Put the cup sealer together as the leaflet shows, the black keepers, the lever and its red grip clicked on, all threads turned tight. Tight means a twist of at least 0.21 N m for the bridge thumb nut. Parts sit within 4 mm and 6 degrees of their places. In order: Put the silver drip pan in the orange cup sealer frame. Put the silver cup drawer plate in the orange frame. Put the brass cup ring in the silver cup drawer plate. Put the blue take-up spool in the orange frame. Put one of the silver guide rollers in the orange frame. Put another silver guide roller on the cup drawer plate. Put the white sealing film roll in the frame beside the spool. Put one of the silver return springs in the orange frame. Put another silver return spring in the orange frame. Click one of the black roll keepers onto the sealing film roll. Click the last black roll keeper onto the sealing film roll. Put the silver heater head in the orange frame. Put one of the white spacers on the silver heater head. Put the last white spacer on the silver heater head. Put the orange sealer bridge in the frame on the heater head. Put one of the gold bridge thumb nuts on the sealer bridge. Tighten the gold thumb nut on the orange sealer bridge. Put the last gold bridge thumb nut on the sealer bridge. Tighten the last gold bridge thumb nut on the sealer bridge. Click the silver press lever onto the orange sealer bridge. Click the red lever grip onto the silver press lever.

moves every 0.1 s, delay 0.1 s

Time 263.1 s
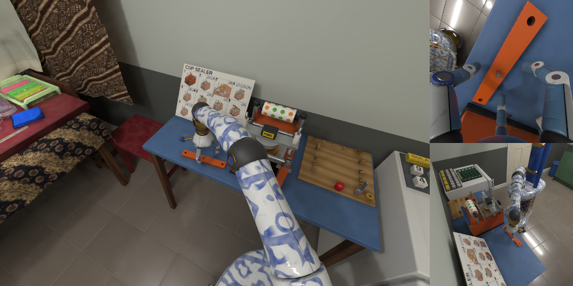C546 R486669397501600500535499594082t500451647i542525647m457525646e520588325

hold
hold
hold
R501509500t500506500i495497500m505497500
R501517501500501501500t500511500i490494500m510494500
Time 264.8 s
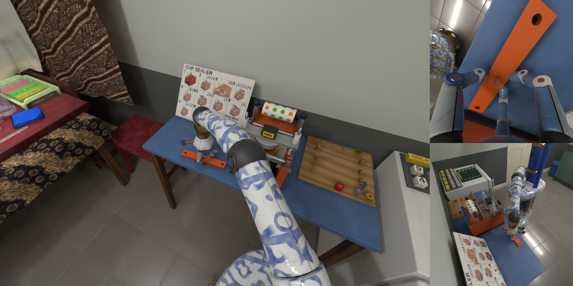C546 R486674397500600500536500593034t500469647i516515644m483515644e520590326

R500499500i494487496
R500496500e502498501
R500490500t500519493i495486496m505487496e502491501
R500481500e500483500
R500474500e500479499
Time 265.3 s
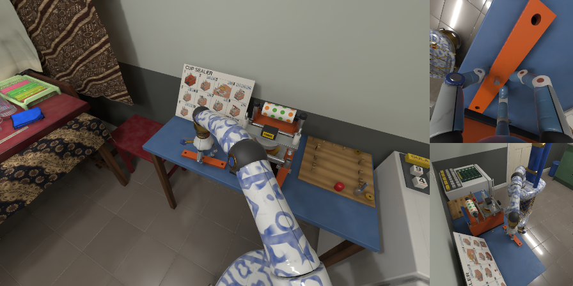C546 R486674397500600500536500593034t500469647i516515644m483515644e520590326

R500476500t500520493m504487497e500480500
R501479500t500519494i491489494m509490495e500481500
R500482499e500482500
R500482499e500483500
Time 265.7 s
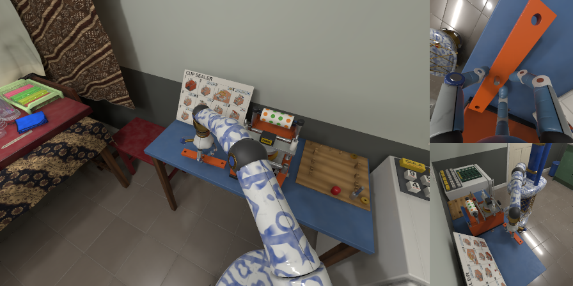C546 R486672398500600501536500593034t500468647i516515644m483514645e520589326

R500482500e500484500
R500483500e500484501
R500482500e500482501
R501479500e500480500
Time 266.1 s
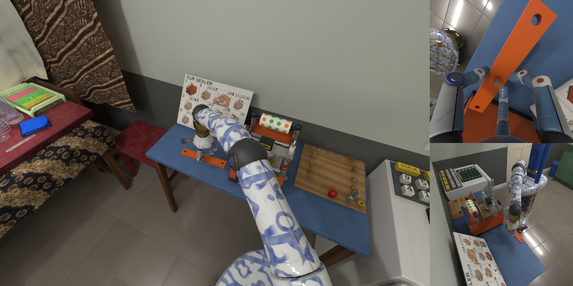C546 R486672397500600501536500593034t500468647i515515644m484515644e520589326

R501479500e500481500
R500481499e500482500
R500483499e500483500
R500485500e500485501
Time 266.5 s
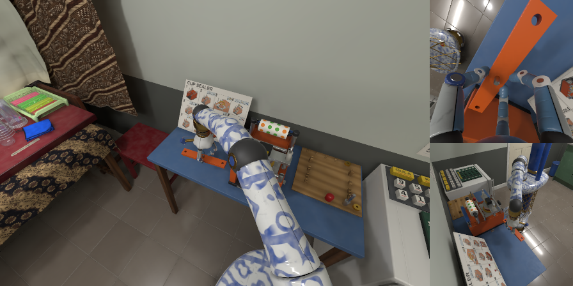C546 R486672397500600501536500593034t500468647i515515644m484515644e520589326

R500490500t500519493i493488495m507489495e499488502
hold
hold
hold
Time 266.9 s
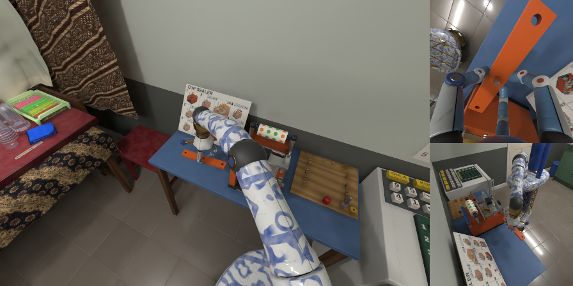C546 R486674398500600500536500593033t500468647i515515644m484515644e520590326

hold
hold
R500484500
R501469499
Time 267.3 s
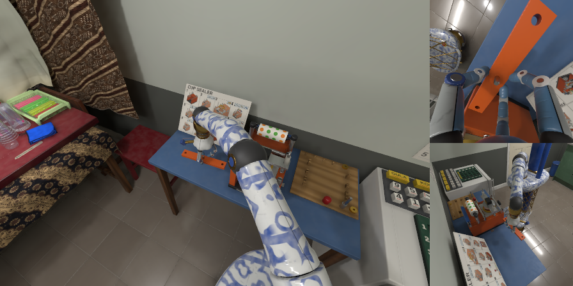C546 R486674397500600500536500593033t500468647i515515644m484515644e520590326

R505458497i493487495m506488495
R511454494499501500500
R519454489497502501500
R527458485497503501500
